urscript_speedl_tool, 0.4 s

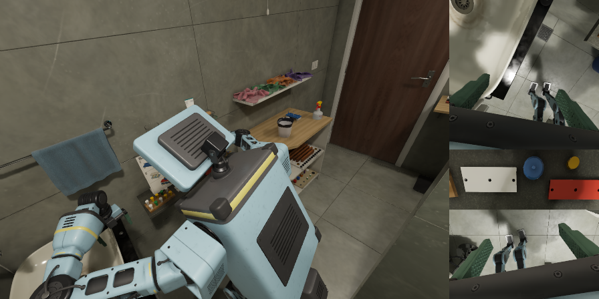R -251 735 908, 0 100 0, 59 0 81, 110. L -559 703 471, 0 100 0, 59 0 81, 110. Base. Camera 864, -7 56 83, 99 12 0

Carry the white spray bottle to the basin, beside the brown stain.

speedl(in_tool([0.000, 0.000, 0.000, 0.00, 0.00, 0.00]), a=5) # right
rq_move(0) # right
speedl(in_tool([0.000, 0.000, 0.000, 0.00, 0.00, 0.00]), a=5) # left
rq_move(0) # left
set_base([-0.057, -0.056, -0.428])
